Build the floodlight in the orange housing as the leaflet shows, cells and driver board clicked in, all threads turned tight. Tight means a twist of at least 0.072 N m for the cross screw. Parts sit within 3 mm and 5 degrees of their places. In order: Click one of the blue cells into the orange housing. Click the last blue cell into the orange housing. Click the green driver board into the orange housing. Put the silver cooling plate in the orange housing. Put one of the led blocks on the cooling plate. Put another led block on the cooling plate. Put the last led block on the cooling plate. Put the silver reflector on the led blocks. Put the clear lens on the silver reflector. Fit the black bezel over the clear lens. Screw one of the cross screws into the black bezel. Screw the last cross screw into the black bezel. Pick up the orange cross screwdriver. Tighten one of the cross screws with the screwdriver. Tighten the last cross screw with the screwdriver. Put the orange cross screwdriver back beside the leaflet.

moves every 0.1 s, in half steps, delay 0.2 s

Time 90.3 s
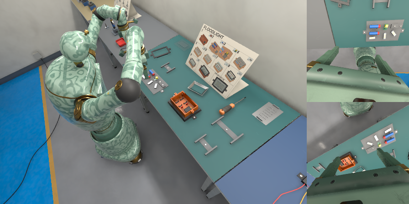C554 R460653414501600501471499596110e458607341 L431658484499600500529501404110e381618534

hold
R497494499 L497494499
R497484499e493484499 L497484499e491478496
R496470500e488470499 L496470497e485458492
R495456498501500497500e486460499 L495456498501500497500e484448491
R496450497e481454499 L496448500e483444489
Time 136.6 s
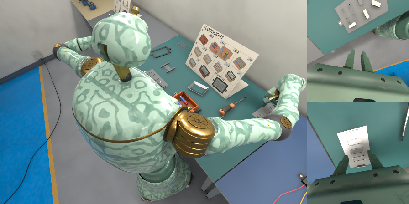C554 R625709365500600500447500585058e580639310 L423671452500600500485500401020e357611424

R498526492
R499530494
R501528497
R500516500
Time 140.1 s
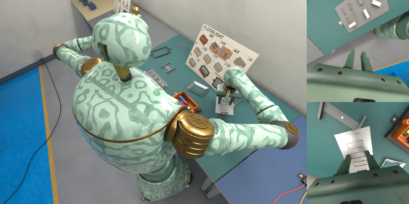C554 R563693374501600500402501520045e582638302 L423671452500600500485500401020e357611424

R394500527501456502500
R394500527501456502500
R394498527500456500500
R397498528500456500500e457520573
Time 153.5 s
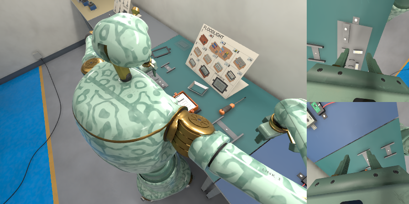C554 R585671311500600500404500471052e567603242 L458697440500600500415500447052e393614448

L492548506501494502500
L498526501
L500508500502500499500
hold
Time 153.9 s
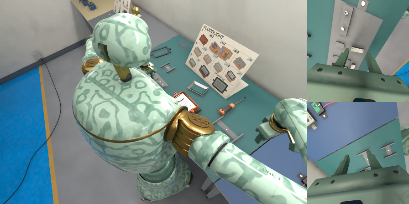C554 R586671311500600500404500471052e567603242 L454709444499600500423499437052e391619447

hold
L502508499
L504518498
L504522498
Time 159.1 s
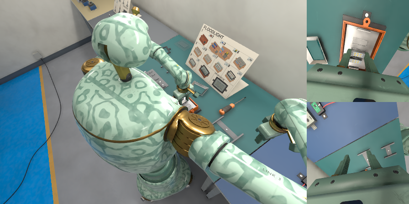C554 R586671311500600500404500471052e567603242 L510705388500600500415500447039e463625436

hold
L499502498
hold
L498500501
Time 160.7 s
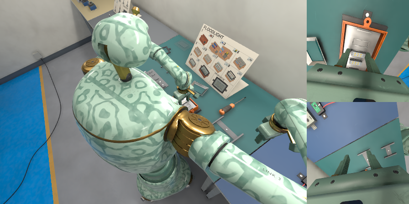C554 R586671311500600500404500471052e567603242 L511706388500600500415500447046e463626436

L500500500
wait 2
L500472500
L495446503500496500506
L473446526500482500500
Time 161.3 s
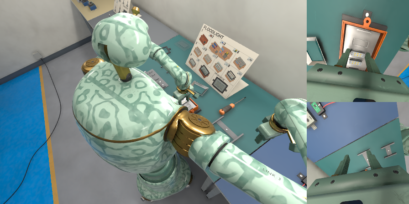C554 R586671311500600500404500471052e567603242 L510706388500600500415500447046e463626436

L451460552500468500500
L433478570500456500500
L426492578500450500500
L424500582500448500500
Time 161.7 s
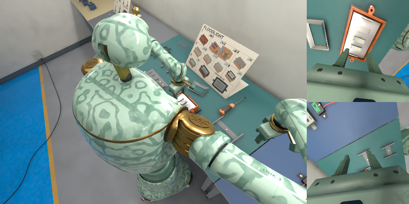C554 R586671311500600500404500471052e567603242 L503695395501600500425501433052e456617442

L423502580498448501500
L424500579499450503500
L423500580501450502500
L423500580500448500500
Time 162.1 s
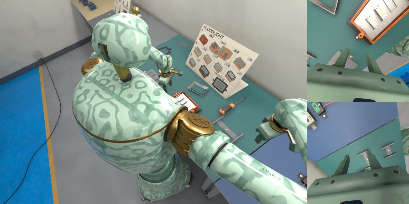C554 R586671311500600500404500471052e567603242 L487695413501600500457500410052e434614451

L423500580500448500500
L424500582501450502500
L424500579501450502500
L424500579500448500500
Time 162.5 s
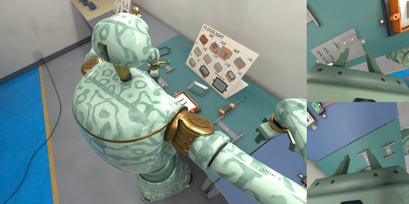C554 R586671311500600500404500471052e567603242 L470695430501600500494500400052e409612452

L424500579500448500500
L426502578501450502500
L431510574501454502500
L444532560500462500500
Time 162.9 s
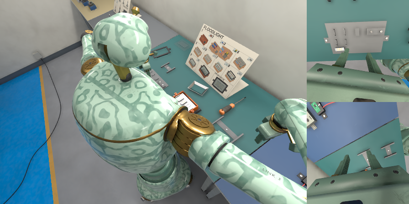C554 R585671311500600500404500471052e567603242 L454695448501600500533500406052e389612447

L457552543500472500500
L477556524501486502500
L491550509503496501500
L499530503
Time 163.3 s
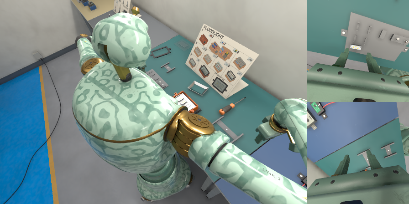C554 R585671311500600500404500471052e567603242 L443702459500600499555499417052e381613443

hold
L501500497500500500500
hold
L500500500
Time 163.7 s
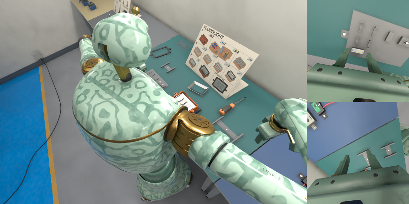C554 R586671311500600500404500471052e567603242 L442709460500600500557500418052e383616444

L501508502
L501520502
L501524502
L500520500
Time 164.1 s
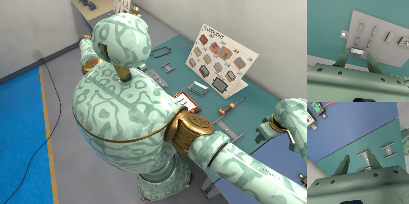C554 R586671311500600500404500471052e567603242 L442709460500600500557500418052e383616444

hold
L498502501
hold
L500500500500500500460
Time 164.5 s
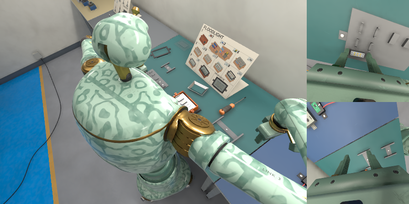C554 R586671311500600500404500471052e567603242 L442714460500600500557500418052e385618445

L499500498500500500460
L499498498500500500461
hold
hold
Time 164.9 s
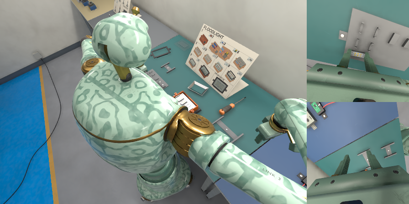C554 R586671311500600500404500471052e567603242 L442714460500600500557500418039e385618445

L500500500
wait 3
L500474500e492486498
L503446496e484474495
L512424484500506500500
L525418471500516500500
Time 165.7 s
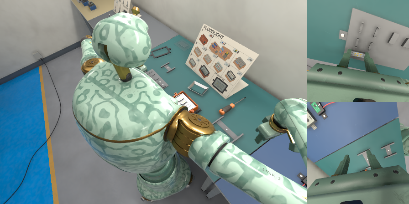C554 R586671312500600500404500471052e567603242 L442712461500600500557500418039e384617445

L544434451498528501500
L558460435498538501500
L567482426498544501500
L571494421500546500500
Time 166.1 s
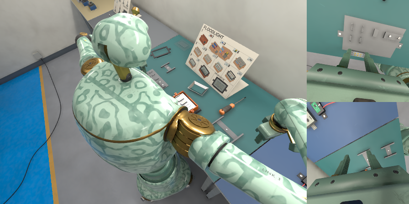C554 R585671311500600500404500471052e567603242 L448696454500600500547500412039e382612444

L571500421500546500500
L571500421500546500500e592498523
L571500421500546500500
L571498421500544500500
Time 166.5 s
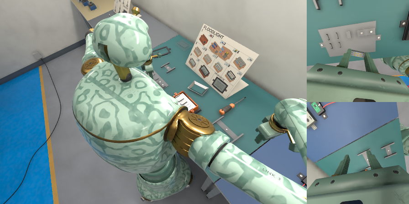C554 R586671311500600500404500471052e567603242 L463694438500600500515501401039e397612450

L570498419497544499500
L570500419497546499500
L569500422499546498500
L569498422500546500500
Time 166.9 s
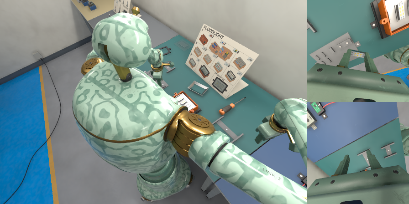C554 R586671311500600500404500471052e567603242 L477694423499600501484501401039e420612452

L571498421500544500500
L571498421499544498500
L570498424499546498500
L570500424499544498500
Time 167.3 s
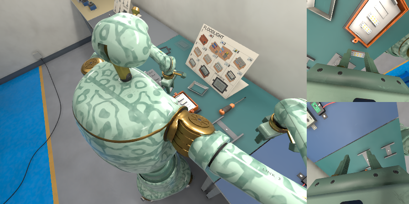C554 R586671311500600500404500471052e567603242 L494694403499600500448500415039e443614448

L567508426499542498500
L558518435499538498500
L539532459501526497500
L517540482501512497500
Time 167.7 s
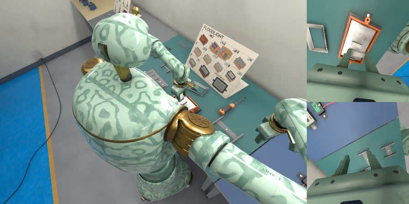C554 R586671311500600500404500471052e567603242 L509695387499600500422499437039e463617438

L503528496
hold
hold
hold
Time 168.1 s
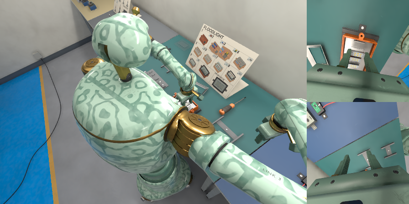C554 R586671311500600500404500471052e567603242 L515701380500600500415500447039e469623432

hold
L501504502
L499508503
L498510501
L498510501
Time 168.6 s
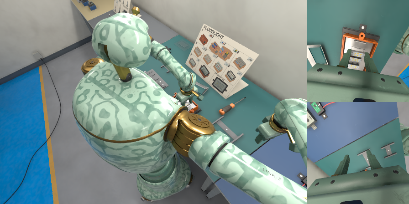C554 R586671311500600500404500471052e567603242 L515702381500600500415500447039e469624432

L500512500
L500510500
L498508501
L498506501
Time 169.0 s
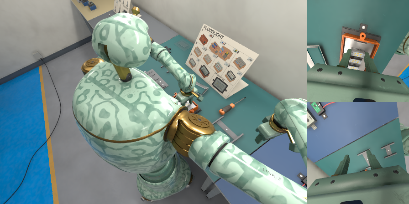C554 R586671311500600500404500471052e567603242 L515704381500600500415500447039e469625432

L500504500
L500504500
hold
hold
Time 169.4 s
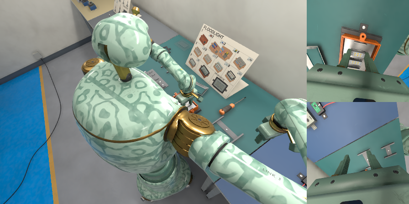C554 R586671311500600500404500471052e567603242 L515706381500600500415500447039e468626431

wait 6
L500500500500500500510
L500500500501500502507
hold
hold
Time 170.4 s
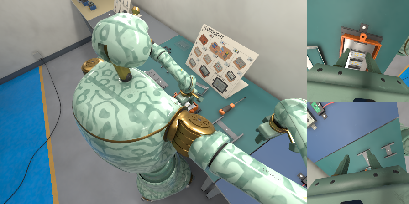C554 R586671311500600500404500471052e567603242 L515706381500600500415500447049e468627431

hold
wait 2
L499472498
L502448504499500498540
L516446530499496498540
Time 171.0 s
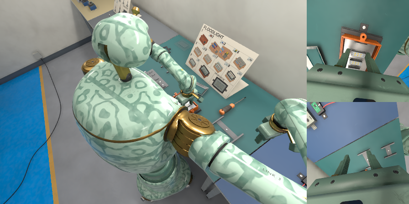C554 R586671311500600500404500471052e567603242 L515706381499600500415500447046e469627431

L533456557500490500540
L546474577500484500518
L554490587500482500500
L555498591500482500500
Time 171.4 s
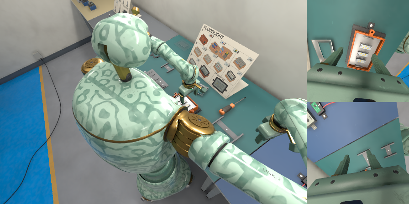C554 R586671311500600500404500471052e567603242 L518696387500600500417500444086e467619434

L555500591500482500500
L552504588500482500500
L548512581502484499500
L536534558501490497500
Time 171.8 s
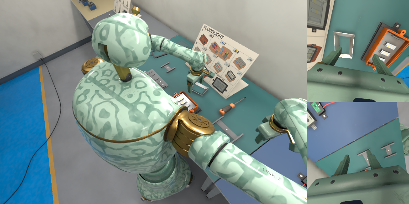C554 R586671311500600500404500471052e567603242 L530695407499600500426499433094e467620434

L520556533501494497500
L508560514
L501550502
L499530498
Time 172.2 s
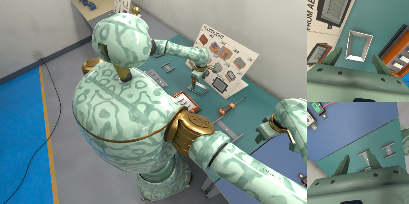C554 R586671311500600500404500471052e567603242 L538704420499600499432499427094e470626430

hold
hold
hold
L497510499
L495520498
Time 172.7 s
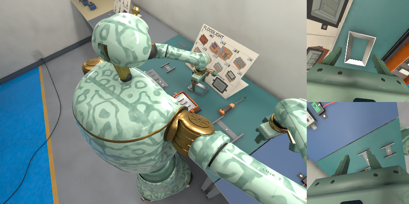C554 R586671311500600500404500471052e567603242 L538709420500600500432500427094e471630428

L495524498
L497522499
hold
hold
